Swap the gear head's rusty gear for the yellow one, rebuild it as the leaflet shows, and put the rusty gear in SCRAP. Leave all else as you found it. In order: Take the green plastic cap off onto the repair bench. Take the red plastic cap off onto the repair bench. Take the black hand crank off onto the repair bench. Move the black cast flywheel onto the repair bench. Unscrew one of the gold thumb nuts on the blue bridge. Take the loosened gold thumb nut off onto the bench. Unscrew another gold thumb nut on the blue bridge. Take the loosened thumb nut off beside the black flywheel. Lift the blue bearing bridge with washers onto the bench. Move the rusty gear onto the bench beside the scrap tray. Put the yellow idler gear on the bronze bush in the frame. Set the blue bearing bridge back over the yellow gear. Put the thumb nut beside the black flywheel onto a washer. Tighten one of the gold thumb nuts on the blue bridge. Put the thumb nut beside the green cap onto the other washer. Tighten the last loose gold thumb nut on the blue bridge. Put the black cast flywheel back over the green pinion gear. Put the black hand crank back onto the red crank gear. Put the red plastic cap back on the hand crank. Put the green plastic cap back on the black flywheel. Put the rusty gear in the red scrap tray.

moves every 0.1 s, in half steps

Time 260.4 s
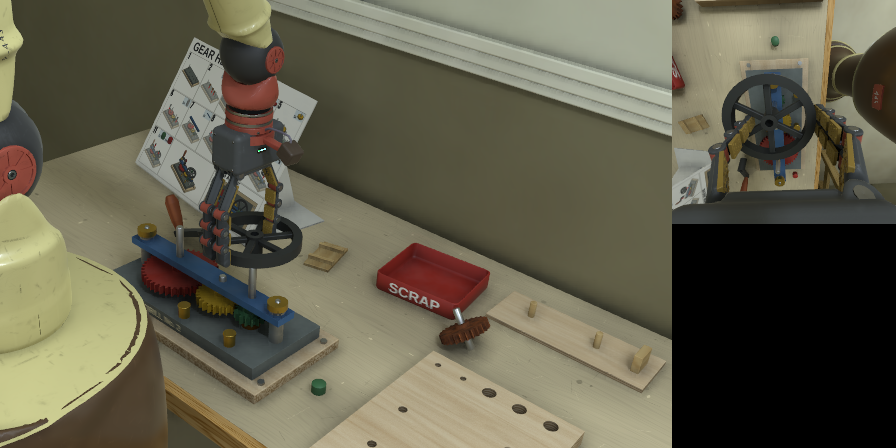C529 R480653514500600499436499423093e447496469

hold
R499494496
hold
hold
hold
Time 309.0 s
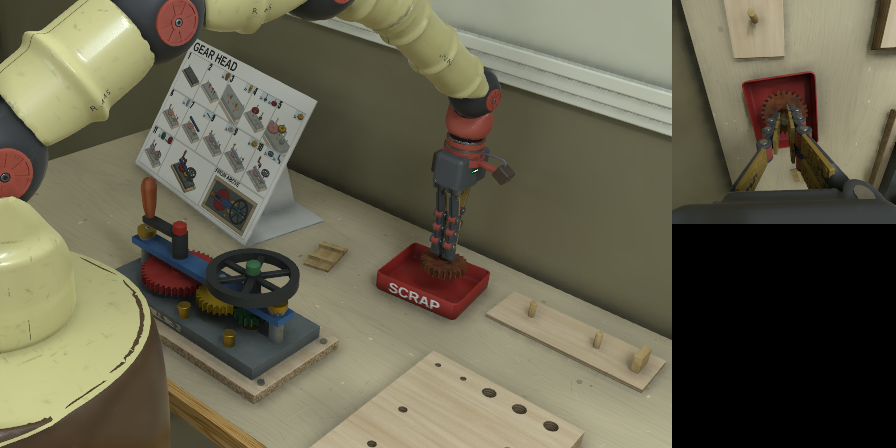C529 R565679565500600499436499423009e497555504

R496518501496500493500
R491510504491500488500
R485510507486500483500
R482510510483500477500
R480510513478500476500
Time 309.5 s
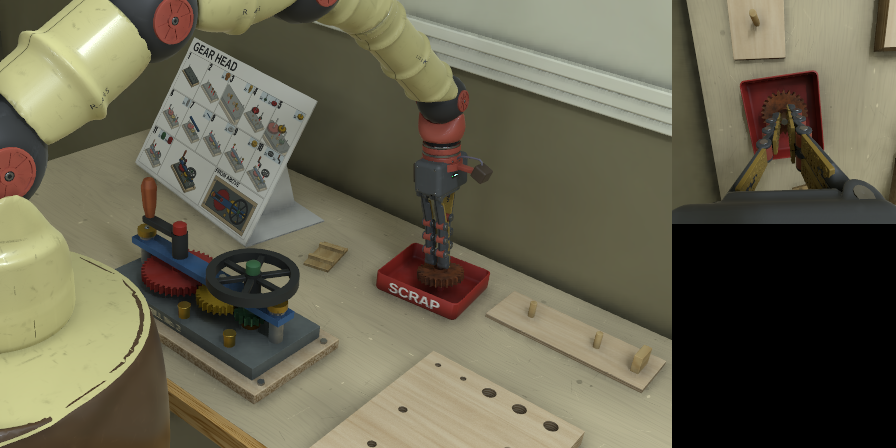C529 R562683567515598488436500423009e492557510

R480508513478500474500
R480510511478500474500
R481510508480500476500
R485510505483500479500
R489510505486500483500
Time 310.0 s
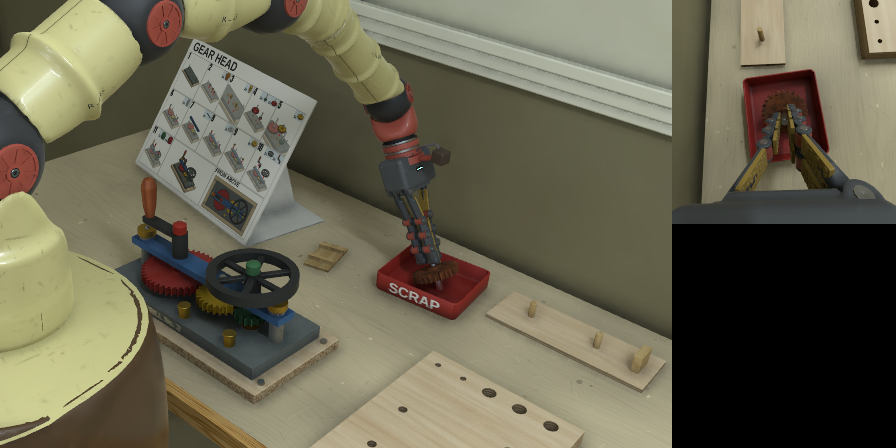C529 R558685571537588469436500424009e482565520

R490508502489500486500
R492508500492498490500
R493506497494498491500
R495504497495500495500
R495506497
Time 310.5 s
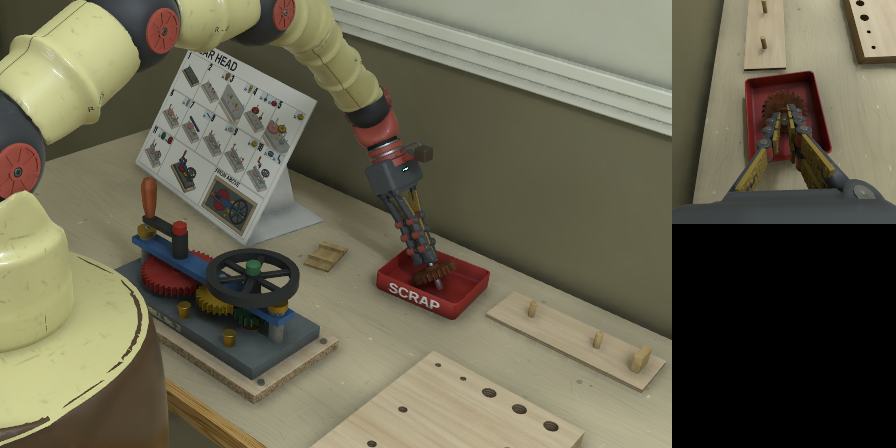C529 R557686572545581462436500423009e478571524

hold
R495506495500500500500
hold
hold
R496506493500500502540
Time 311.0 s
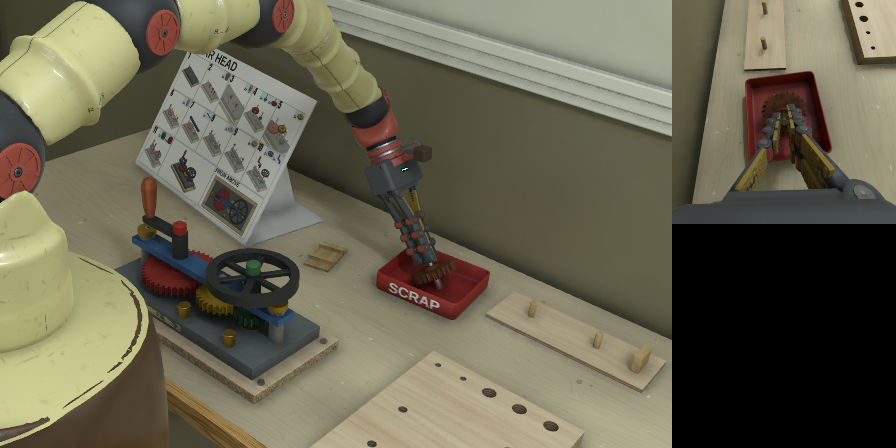C529 R557686572545581462436500423009e478571525

R496506493500500502540
R496504493500500500540
R497504495500500500540
R497498495500500502540
R499492494500500502540
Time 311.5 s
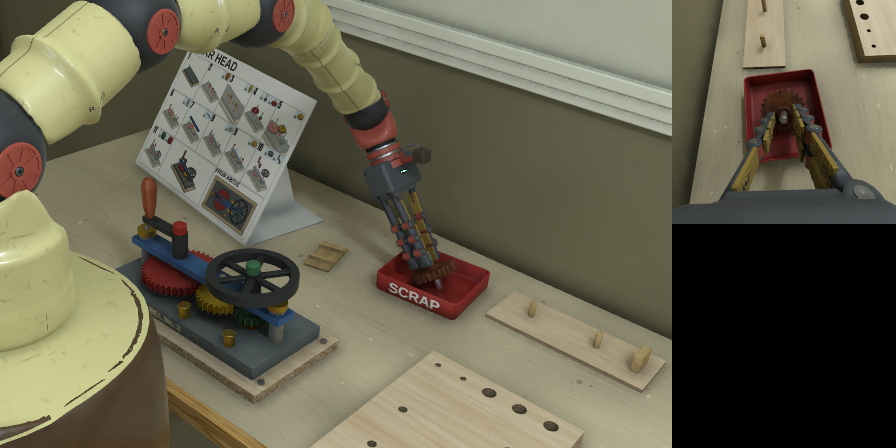C529 R557686572545581462436500423033e478571524

R499484494500500500540
R499474494502500500540
R497450495505500505540
R492426492509500512540
R484408483515500519535
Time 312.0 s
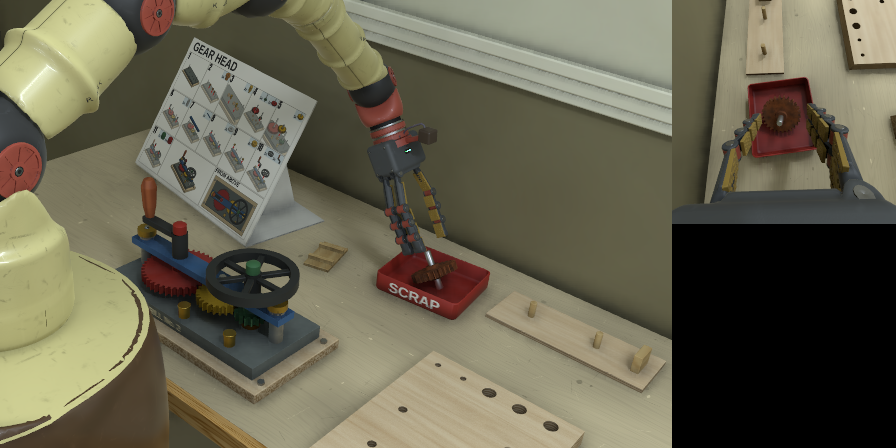C529 R555674571541585466436500423078e478560521

R475404473519500522500
R470404466520502526500
R465406465520502526500
R466406467520500526500
R464408467520500526500
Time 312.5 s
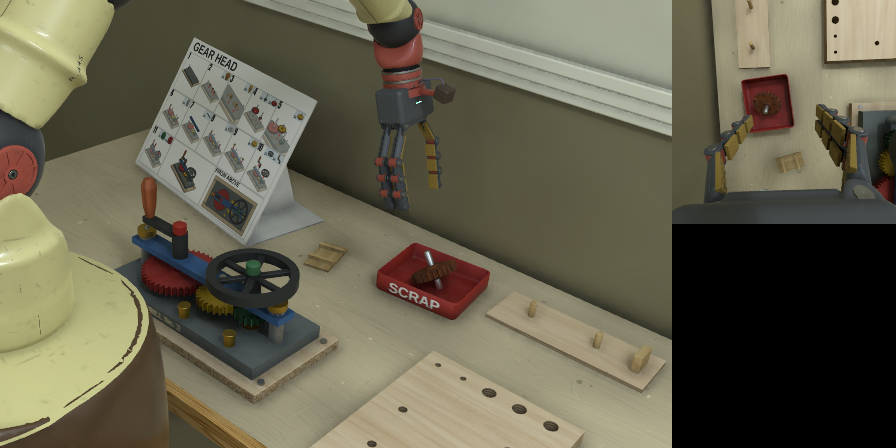C529 R546650562521597484436501423099e476529505

R466410467518502527500
R468416468518502527500
R473428473515500523500
R479442478512500518500
R483460487507500513500
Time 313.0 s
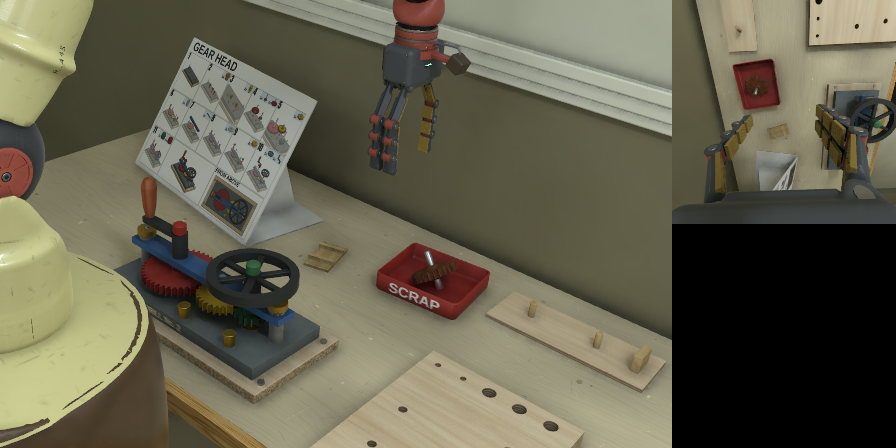C529 R540632555503600498436501423099e474513490

R490474492504500507500
hold
R497494497500500502500
hold
hold
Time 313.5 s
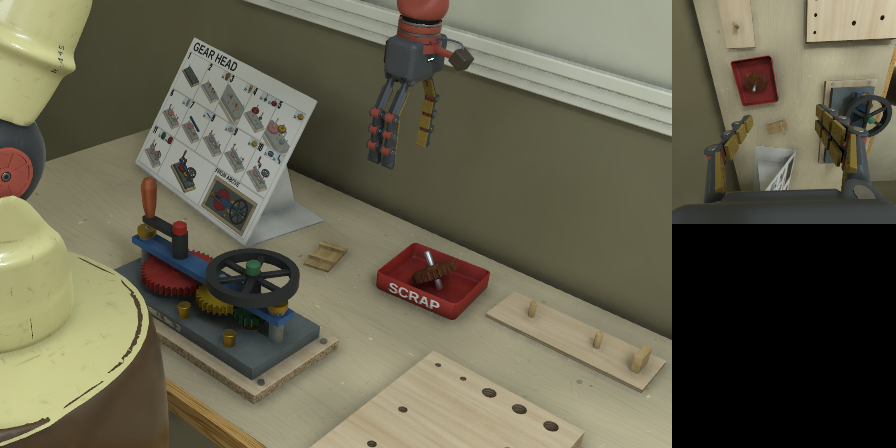C529 R538629554500600500436500423099e474511488

hold
hold
hold
hold
hold
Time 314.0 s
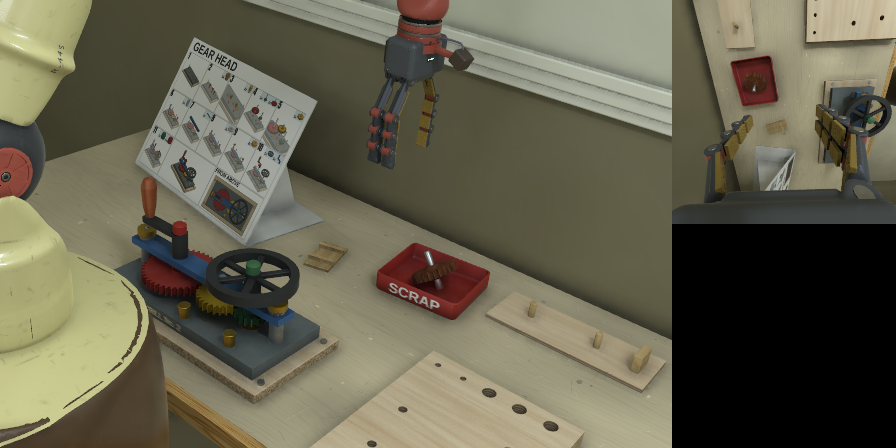C529 R538629554500600500436500423099e474511488

hold
hold
hold
hold
hold
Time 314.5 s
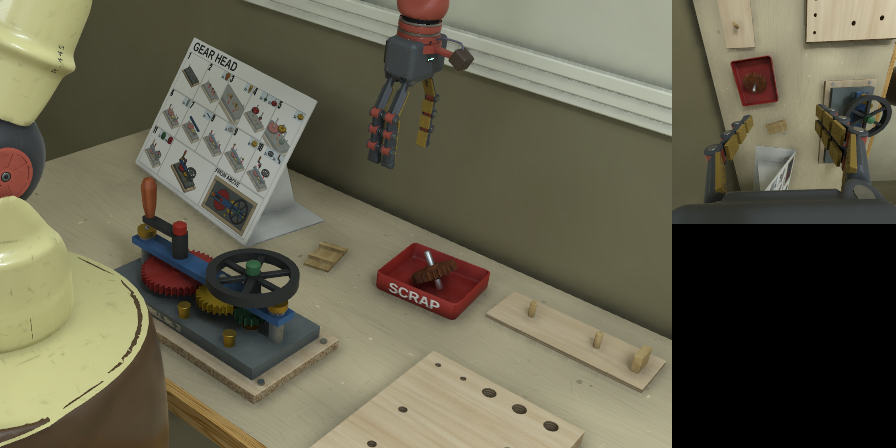C529 R538629554500600500436500423099e474511488

done
